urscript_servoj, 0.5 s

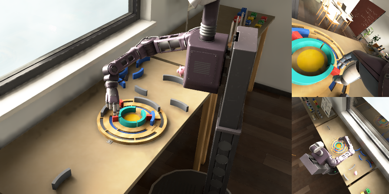R joints 68 15 -89 80 103 -60 -61, 428 91 869, -1 1 -100, -43 90 2, 29, tips 12 19 105, 20 60 106, 5 60 106, -8 33 54, -17 31 49. Torso joints 696. Base. Camera -62 1299 1847, 22 -79 -56, -96 -29 3
servoj([1.1825, 0.2684, -1.5448, 1.3956, 1.7910, -1.0511, -1.0629])
rq_move(165)
set_thumb([0.012, 0.019, 0.105])
set_index([0.020, 0.060, 0.106])
set_middle([0.005, 0.060, 0.106])
set_ring([-0.008, 0.033, 0.054])
set_little([-0.017, 0.031, 0.049])
set_torso([0.696])
set_base([0.000, 0.000, 0.0000])

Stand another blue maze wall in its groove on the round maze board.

servoj([1.1916, 0.6108, -1.5546, 1.6758, 1.6915, -0.8912, -0.7760])
rq_move(163)
set_middle([0.005, 0.061, 0.106])
set_ring([-0.008, 0.034, 0.055])
set_little([-0.018, 0.033, 0.050])
set_torso([0.695])
